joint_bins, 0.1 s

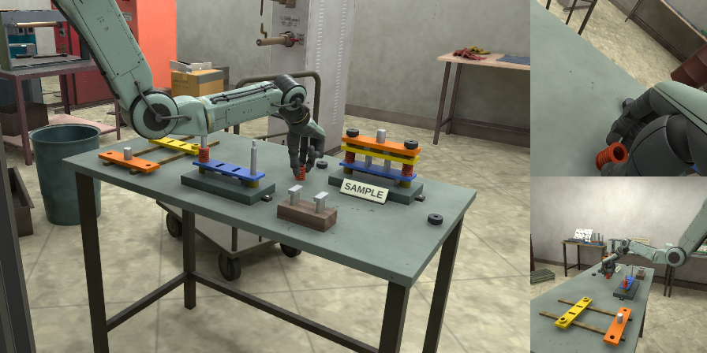R joints -16 18 81 17 -66 -28, 645 240 36, 0 0 -100, 74 68 0, 21, tips 20 35 149, 31 75 150, 8 75 150, -13 49 78. Torso joints 708. Base. Camera 218 -998 507, 24 90 -36, 97 -24 4

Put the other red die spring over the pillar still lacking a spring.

128 128 130 128 126 129 12 128 128 128 128 127 128 128 128 128 128 128 127 128 128 128 128
